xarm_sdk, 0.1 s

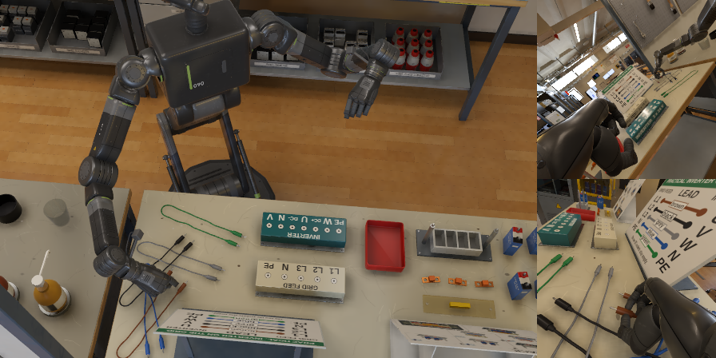R 531 -345 24, -22 36 -91, 85 52 0, 1, tips 17 35 106, 18 56 108, 7 45 63, -10 42 56, -22 42 51. L 362 350 255, 23 -35 -91, -52 74 -42, 10, tips 17 -29 106, 18 -65 107, 6 -43 74, -10 -40 66, -22 -39 59. Base. Camera 1285 -375 1716, -48 23 -85, 42 91 1
right.set_servo_cartesian([530.6, -344.7, 23.6, -179.9, -24.9, 121.4])
right.set_gripper_position(7)
right.move_thumb(17.5, 34.5, 106.3)
right.move_index(18.5, 56.0, 107.6)
right.move_middle(6.6, 44.7, 62.6)
right.move_ring(-9.9, 41.5, 56.4)
right.move_little(-21.8, 41.7, 50.9)
left.set_servo_cartesian([361.6, 350.4, 254.7, -155.0, -0.4, -145.4])
left.set_gripper_position(89)
left.move_thumb(17.4, -29.0, 106.3)
left.move_index(17.7, -64.7, 107.4)
left.move_middle(6.3, -43.5, 74.2)
left.move_ring(-10.0, -40.1, 65.9)
left.move_little(-21.5, -39.1, 59.5)
base.move(0.0, 0.0, 0.0)

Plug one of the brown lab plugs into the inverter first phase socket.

right.set_servo_cartesian([531.3, -344.6, 36.1, -179.9, -25.0, 121.5])
right.set_gripper_position(2)
right.move_thumb(18.6, 42.8, 102.2)
right.move_index(20.4, 48.0, 103.6)
right.move_middle(6.6, 44.7, 62.5)
right.move_ring(-10.2, 42.2, 55.8)
right.move_little(-21.4, 41.7, 50.7)
left.set_servo_cartesian([361.4, 350.4, 254.7, -155.0, -0.4, -145.4])
left.set_gripper_position(93)
left.move_thumb(17.4, -29.0, 106.1)
left.move_index(17.4, -64.2, 107.8)
left.move_middle(6.3, -43.5, 74.1)
left.move_ring(-10.2, -39.5, 65.9)
left.move_little(-21.8, -39.1, 59.6)
base.move(0.0, 0.1, 0.0)
